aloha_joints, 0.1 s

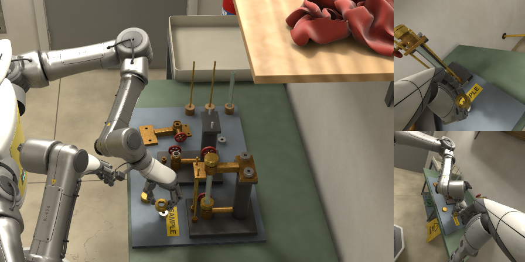R joints 44 89 14 131 -63 93 -153, 313 -260 298, 0 0 -100, 79 61 0, 104, tips 9 -10 133, 25 112 135, 7 113 135, -11 113 131. L joints 100 27 -89 122 55 -77 106, 521 -139 81, 0 -1 -100, -95 30 0, 30, tips 14 -25 134, 26 -72 136, 6 -72 135, -11 -46 60. Torso joints 627. Base. Camera 385 -1308 1472, 14 72 -68, 99 -14 5
[1.746, 0.474, -1.558, 2.121, 0.959, -1.351, 1.852, 0.29, 0.014, -0.025, 0.134, 0.026, -0.072, 0.136, 0.006, -0.072, 0.135, -0.011, -0.046, 0.060, 0.767, 1.557, 0.247, 2.294, -1.100, 1.620, -2.666, 1.00, 0.009, -0.010, 0.133, 0.025, 0.112, 0.135, 0.007, 0.113, 0.135, -0.011, 0.113, 0.131, 0.627, 0.000, 0.000, 0.000]

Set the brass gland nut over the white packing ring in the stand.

[1.775, 0.503, -1.547, 2.140, 1.063, -1.528, 2.081, 0.15, 0.015, -0.039, 0.131, 0.025, -0.063, 0.134, 0.006, -0.067, 0.134, -0.011, -0.046, 0.060, 0.765, 1.556, 0.250, 2.295, -1.100, 1.622, -2.666, 1.00, 0.009, -0.010, 0.133, 0.025, 0.112, 0.135, 0.007, 0.113, 0.135, -0.011, 0.113, 0.131, 0.627, 0.000, 0.000, 0.000]
